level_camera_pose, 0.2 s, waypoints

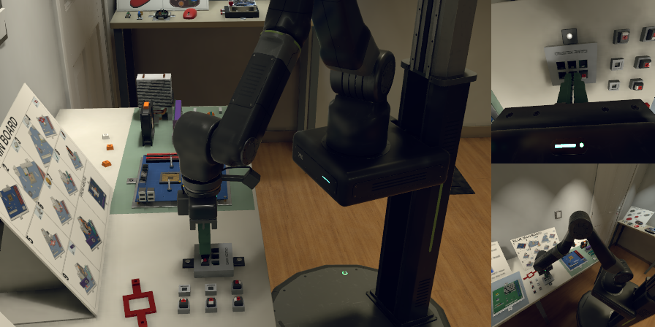R -73 663 926, 0 100 1, 6 1 -100, 3. Base. Camera 705, 0 47 88, 100 0 0
R482666481500600501506501400003 B500500500

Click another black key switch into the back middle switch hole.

R482669481500600500506500400000 B500499500
